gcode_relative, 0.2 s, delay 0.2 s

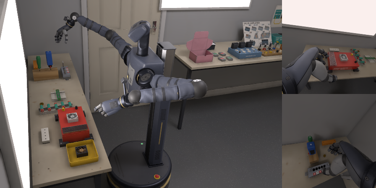R 525 -614 285, 12 34 -93, 82 -57 -11, 63, tips 15 8 124, 21 86 126, 3 85 126, -12 86 122, -27 88 109. L 360 318 237, 18 -70 -69, -97 -26 0, 50, tips 15 -2 124, 15 -91 125, 6 -43 74, -10 -40 66, -21 -39 60. Camera 574 1500 1041, -29 -81 -51, -95 30 7

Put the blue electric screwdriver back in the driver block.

T1 G91 G1 X0.0 Y-0.4 Z0.1 A0.0 B0.0 C0.0 S63.2
T2 G91 G1 X0.0 Y0.0 Z0.0 A0.0 B0.0 C0.0 S49.9
